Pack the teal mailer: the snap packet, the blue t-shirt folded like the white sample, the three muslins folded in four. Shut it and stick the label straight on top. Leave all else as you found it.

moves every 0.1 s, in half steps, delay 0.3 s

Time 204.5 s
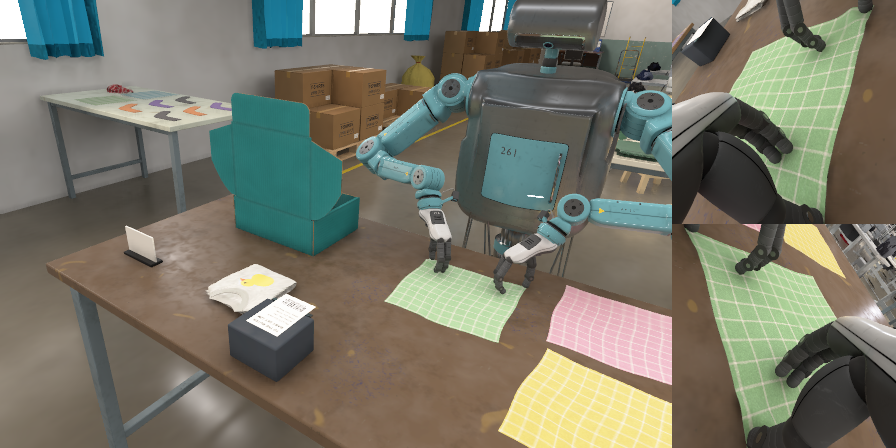C525 R570646514500600498511498401054t515511624i521581625m504580625e533601604 L611646488499600500596501528058t515493625i521420625m504419626e701587465

Rt500503500 Lt500494500
Rt500503500 Lt500495500
Rt500503500 Lt500496500
Rt500503500
hold
Rt500502500
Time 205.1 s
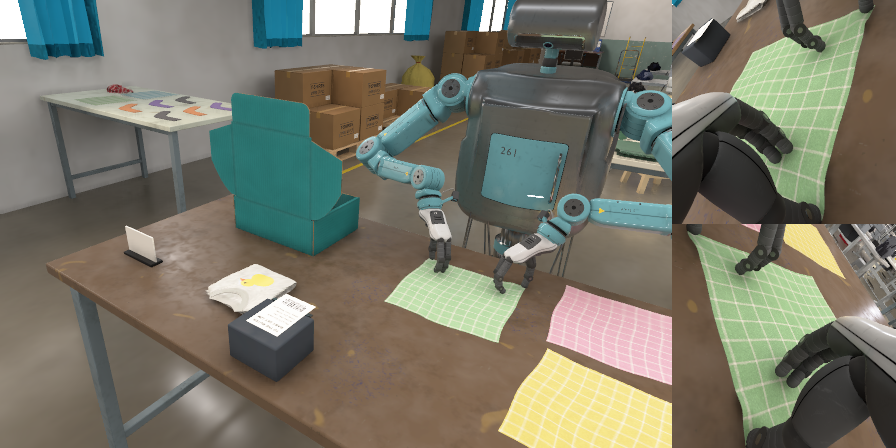C525 R570646514500600497511497401054t515512624i521581625m504580625e533601604 L611646488498600500596502528052t515487625i521420625m504419626e701587465

R500502500t500505500i500495500m500495500 Lt500495500i500505500m500506500
R499504503 L499502498
Rt500505500i500495500m500495500 L501504497i500505500m500506500
Rt500504500i500495500m500495500 Lt500496500i500505500m500506500
Rt500504500i500495500m500495500 Lt500496500i500505500m500506500
Rt500504500i500495500m500495500 L500504500t500496500i500505500m500506500
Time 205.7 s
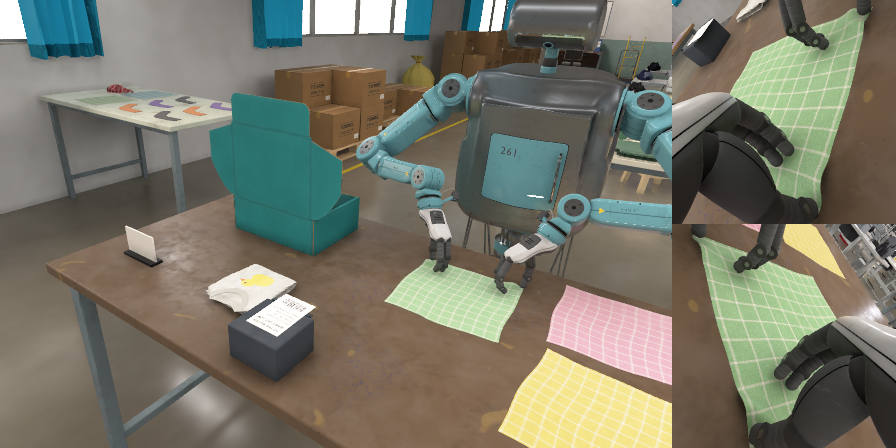C525 R570646514500600497511497401045t515516624i521576625m504576625e533601604 L611646488498600500596502528043t515483625i521424626m504425626e701587465

Rt500505500i500496500m500495500 Lt500495500i500506500m500506500
Rt500505500i500496500m500495500 Lt500495500i500506500m500506500
Rt500505500i500496500m500495500 Lt500494500i500506500m500506500
Rt500505500i500496500m500495500 Lt500494500i500506500m500506500
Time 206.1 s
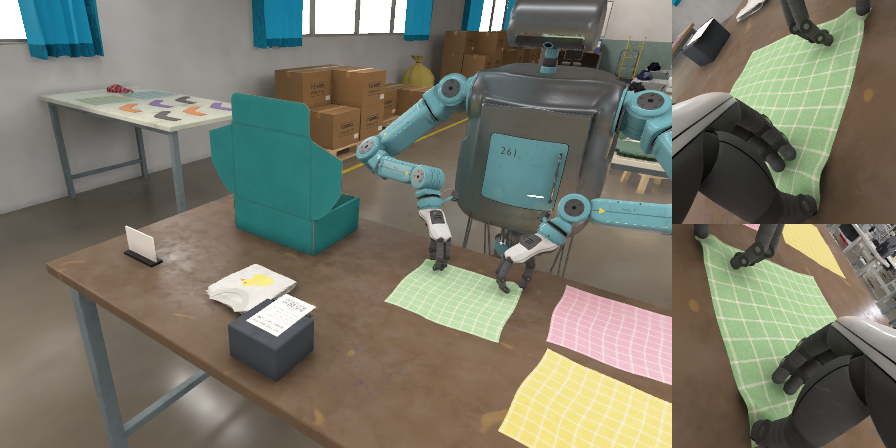C525 R570646514500600498511498401037t515519624i521571625m504570625e533601604 L611646488499600500596501528035t515481625i521430626m504431626e701587465

Rt500505500i500496500m500495500 Lt500494500i500506500m500506500
Rt500506500i500495500m500495500 Lt500493500i500506500m500506500
Rt500506500i500495500m500495500 Lt500493500i500506500m500506500
Rt500506500i500495500m500495500 Lt500493499i500506499m500506499
